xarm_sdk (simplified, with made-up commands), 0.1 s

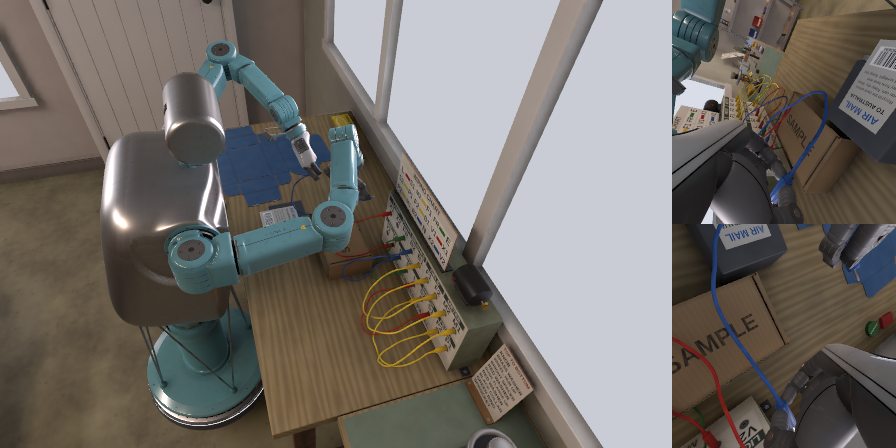R 580 2 931, 41 -58 -70, 0 77 -64, 2, tips 17 34 106, 18 58 108, 7 45 63. L 469 150 933, 42 2 -91, -5 100 0, 2, tips 17 -35 106, 18 -58 107, 6 -45 63. Base. Camera 206 -841 1800, 22 65 -73, 96 -29 3
right.set_servo_cartesian([579.8, 1.7, 931.4, -137.6, 18.5, -164.2])
right.set_gripper_position(19)
right.move_thumb(17.4, 34.1, 106.2)
right.move_index(18.4, 57.6, 107.6)
right.move_middle(6.8, 44.9, 62.7)
left.set_servo_cartesian([468.6, 150.3, 932.8, 180.0, 25.1, -177.3])
left.set_gripper_position(14)
left.move_thumb(16.7, -34.5, 105.7)
left.move_index(18.4, -57.7, 107.2)
left.move_middle(6.4, -44.5, 62.7)
base.move(0.0, 0.0, 0.0)

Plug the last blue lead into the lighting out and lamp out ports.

right.set_servo_cartesian([579.6, 5.3, 920.4, -137.6, 18.5, -164.2])
right.set_gripper_position(0)
right.move_thumb(18.1, 39.3, 104.1)
right.move_index(19.4, 52.7, 104.6)
right.move_middle(6.8, 44.4, 63.1)
left.set_servo_cartesian([468.6, 144.5, 926.8, 180.0, 25.1, -177.3])
left.set_gripper_position(0)
left.move_thumb(17.5, -37.4, 103.8)
left.move_index(19.6, -52.7, 105.1)
left.move_middle(6.4, -44.5, 63.1)
base.move(-0.2, -0.1, 0.0)
